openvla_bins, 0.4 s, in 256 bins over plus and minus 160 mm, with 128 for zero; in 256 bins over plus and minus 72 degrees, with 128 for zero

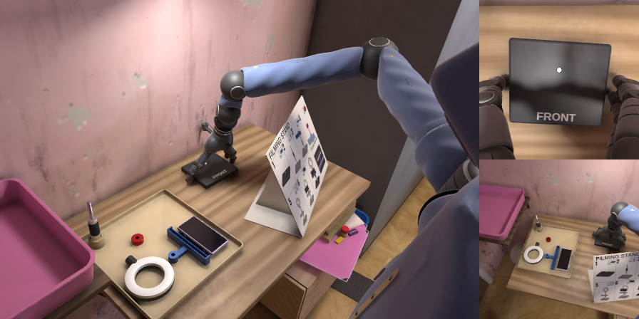R -103 27 1367, -26 67 70, 70 -37 61, 152, tips 0 -99 173, 15 96 175, -15 96 175. Base. Camera 851, 8 -81 -58

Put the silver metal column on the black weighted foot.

129 118 120 128 128 128 255 128 128 128 128 128 128 128 128 128 128 128 128
